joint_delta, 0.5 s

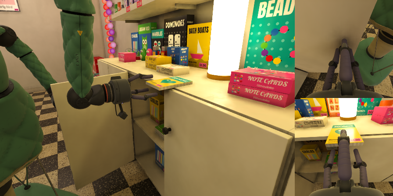R joints 52 -8 92 88 -7 -94 -43, 357 -483 322, 70 -71 -3, -61 -62 50, 66. L joints 12 77 14 71 -147 -73 54, 397 -20 155, -55 -79 -27, -79 38 48, 27. Torso joints 27. Camera -205 -653 490, 89 29 -34, 30 -95 -4

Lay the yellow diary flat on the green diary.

R499570449480497482500501 L501503501499494505503473 T501
